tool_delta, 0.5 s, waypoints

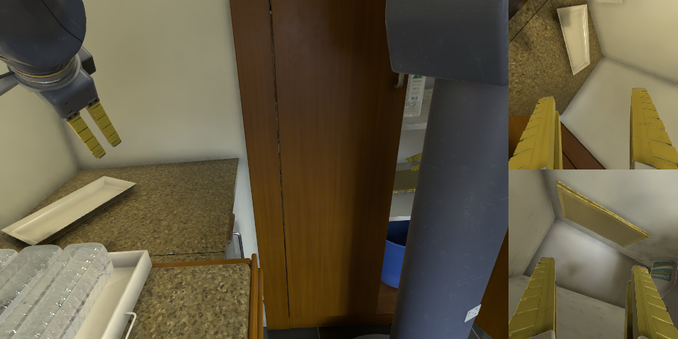R 544 449 899, -4 54 84, -93 29 -23, 110. L -299 105 456, -41 57 71, -62 -74 24, 110. Camera 639, -4 45 89, 100 9 0

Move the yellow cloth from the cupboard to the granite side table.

R500500500500500500501 L546473470505518478501
